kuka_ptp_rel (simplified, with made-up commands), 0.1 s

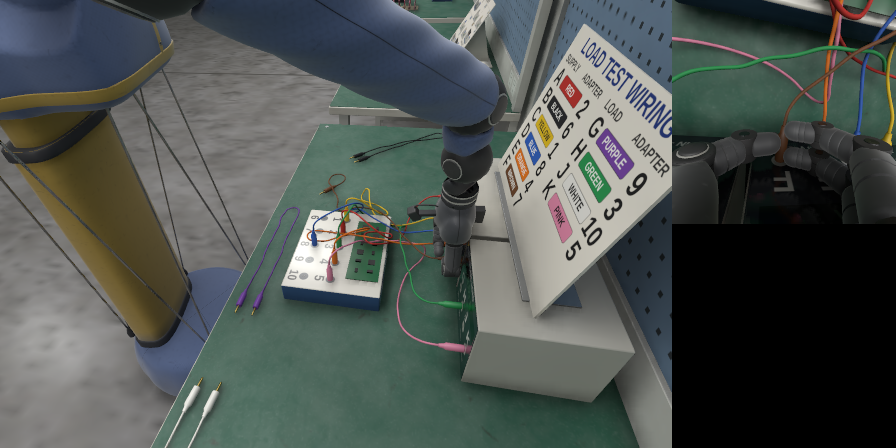R joints 89 44 -121 84 -51 6 48, 828 -359 848, 5 14 -99, 11 98 14, 3, tips 0 -15 159, 15 10 160, -15 10 160. Torso joints 850. Base. Camera 639 -906 1416, -5 76 -65, 100 2 -5

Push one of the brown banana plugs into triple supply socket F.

PTP_REL {A1 -0.02, A2 -0.02, A3 0.00, A4 -0.05, A5 0.00, A6 0.03, A7 -0.03}
GRIP(1.4)
SET_thumb({thumb_x 0.0, thumb_y -8.0, thumb_z 4.0})
SET_index({index_x 0.0, index_y 6.5, index_z 2.5})
SET_middle({middle_x 0.0, middle_y 6.5, middle_z 2.5})
